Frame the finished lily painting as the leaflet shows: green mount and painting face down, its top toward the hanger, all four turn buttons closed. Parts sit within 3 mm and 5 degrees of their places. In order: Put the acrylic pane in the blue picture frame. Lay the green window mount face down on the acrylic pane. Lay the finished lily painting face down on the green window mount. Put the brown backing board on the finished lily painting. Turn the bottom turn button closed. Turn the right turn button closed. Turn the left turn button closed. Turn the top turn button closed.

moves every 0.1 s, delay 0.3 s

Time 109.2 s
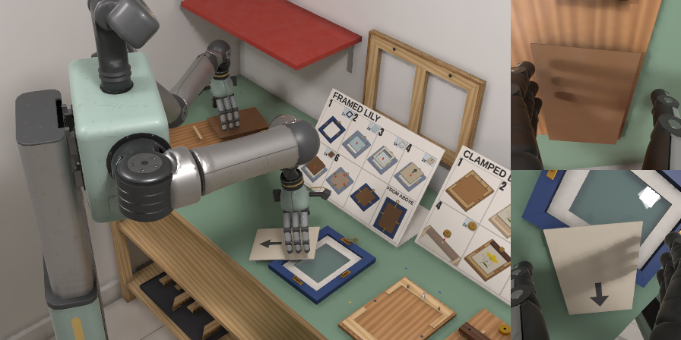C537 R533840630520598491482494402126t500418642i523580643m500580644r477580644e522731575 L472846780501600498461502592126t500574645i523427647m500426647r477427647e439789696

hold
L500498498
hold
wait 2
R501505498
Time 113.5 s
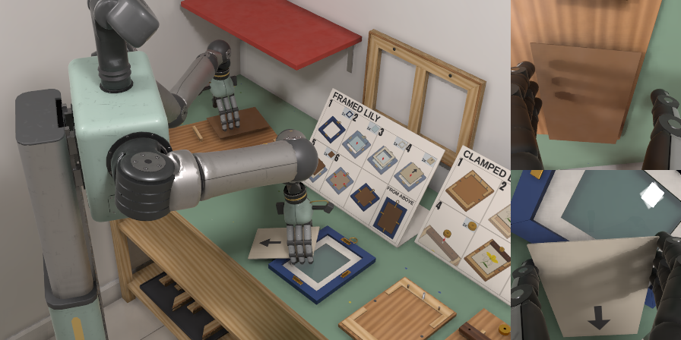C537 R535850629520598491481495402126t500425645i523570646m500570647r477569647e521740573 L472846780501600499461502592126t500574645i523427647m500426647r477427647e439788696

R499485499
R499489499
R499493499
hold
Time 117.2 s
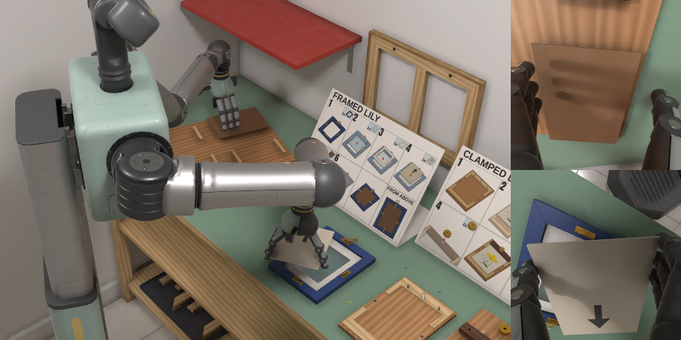C537 R528840603492599492406496533126t500424645i523570646m500570647r477569647e534734545 L472846780501600499461502592126t500574645i523427647m500426647r477427647e439788696

R497501490498516501500e501497496
R497501492499514501500
R498500494500511501500
R498501494499507501500
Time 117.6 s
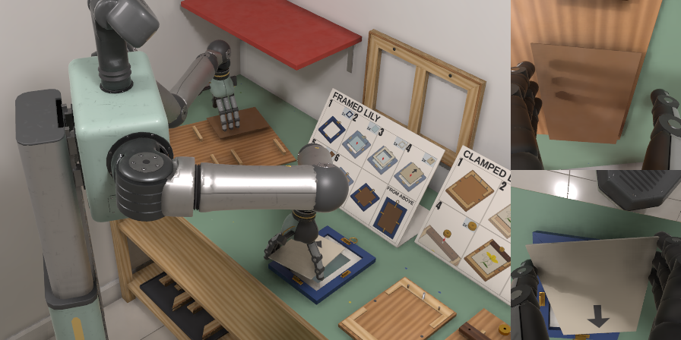C537 R526841599488599492419495558126t500424644i523569647m500569647r477569647e534734541 L472846780501600499461502592126t500574645i523427647m500426647r477427647e439789696

R499500496499504501500
hold
hold
R499499499
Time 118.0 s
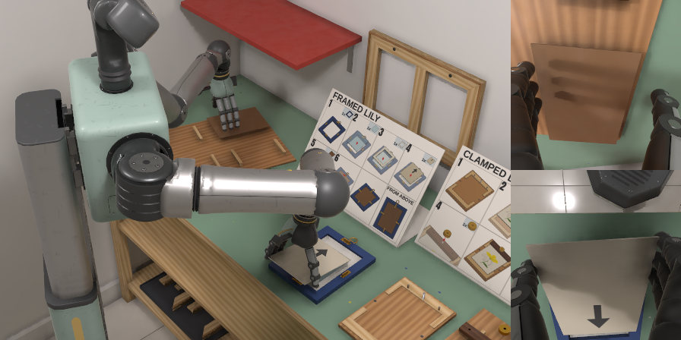C537 R526841597485599492430495572126t500424644i523569647m500569647r477569647e534735538 L472846780501600499461502592126t500574645i523427647m500426647r477427647e439789696

hold
Lt500496499i500493497m500493497r500493497
Li500484492m500484492r500484492
Lt500496500i500484492m500484492r500484492
Lt500498500i500488493m500488493r500487493
Li500494496
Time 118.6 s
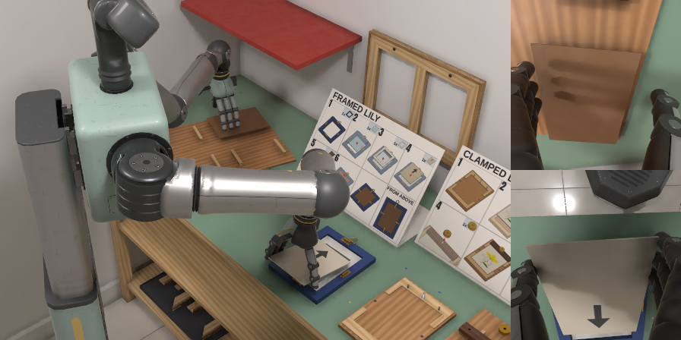C537 R526842596484598492431495573126t500424644i523569647m500569647r477569647e534735538 L472846780501600499461502592126t500573645i523425646m500425646r477426646e439789696

hold
Lr500499499
hold
hold
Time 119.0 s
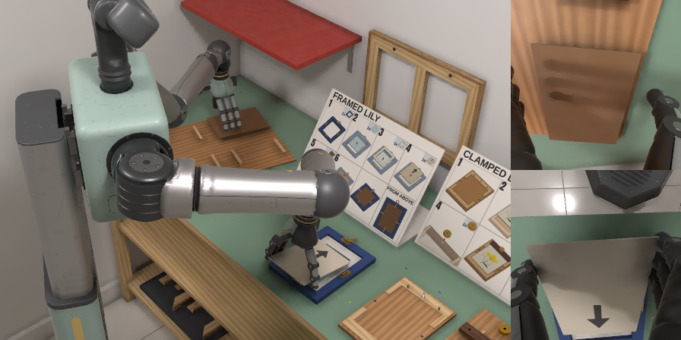C537 R526842596484598492431495573126t500424644i523569647m500569647r477569647e534735538 L472846780501600499461502592126t500569645i523409638m500409638r477409638e439789696

Lt500499500
hold
Lt500499500
Lt500499500
R500500500
R505502506501501499500 L500499498500501501500
R511505513 L500501498
R514508518502500499500 L500503498
R515510519502500499500 L500504497500501501500
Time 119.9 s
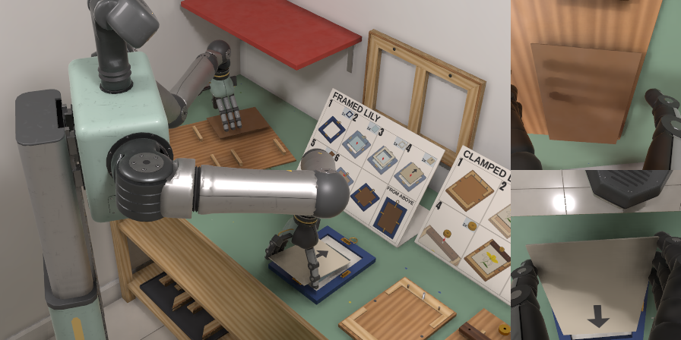C537 R526842597484598492432495573126t500424644i523569647m500569647r477569647e534735538 L472846780501600499461502592126t500567645i523408637m500408637r477408637e439789696

R511510514503500498500 L500503496
R506509508503500497500t500510504i500492503m500497501r500496501 L500503497
R503507502 L500503498
R501506500 L499503498
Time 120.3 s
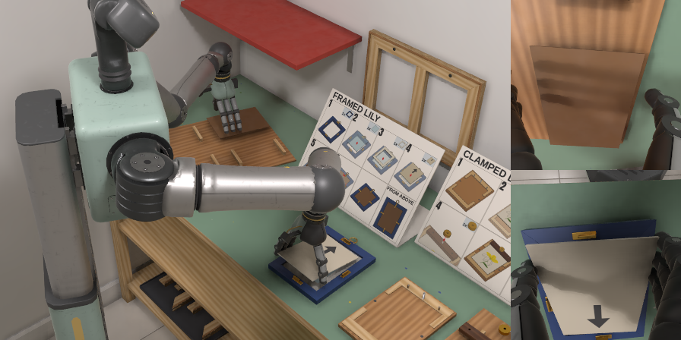C537 R532846605485599495432494573126t500424644i523569647m500569647r477569647e533738545 L472848779499600498462501593126t500567645i523408637m500408637r477408637e439789696

R500503498 L499503499
R501501498 L500504499
R502500498 L500503499
R501500497 L499503499
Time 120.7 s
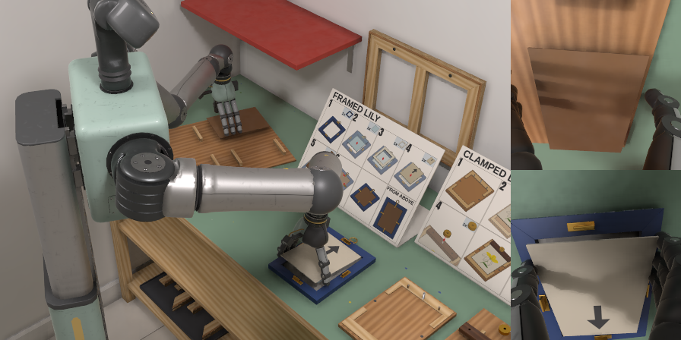C537 R534849606487599497432494573126t500424645i523569647m500569647r477569647e532740546 L472850779499600498462501593126t500567645i523408637m500408637r477408637e439789696

R500501498500500498500 L499502498
R499502499499500497500 L499502498
R499502500498500498500 L499502499
R500502501498500498500 L499501499
